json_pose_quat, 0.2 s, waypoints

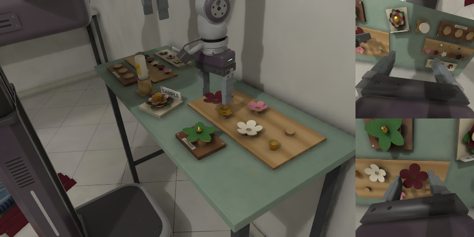R 371 -280 75, 0 0 -100, -20 98 0, 66. L 349 -23 257, 0 0 -100, 0 100 0, 94. Base. Camera -4 -791 423, 37 75 -55, 86 -50 -11
{"right": {"position": [0.371, -0.280, 0.075], "rotation": [0.001, 0.101, -0.995, -0.001], "gripper": 0.066}, "left": {"position": [0.349, -0.023, 0.257], "rotation": [0.001, 0.000, -1.000, -0.001], "gripper": 0.094}, "base": [0.000, 0.000, 0.000]}

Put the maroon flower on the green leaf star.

{"right": {"position": [0.327, -0.306, 0.074], "rotation": [0.004, 0.056, -0.998, -0.001]}, "left": {"position": [0.350, -0.023, 0.257], "rotation": [0.000, 0.000, -1.000, 0.000]}}
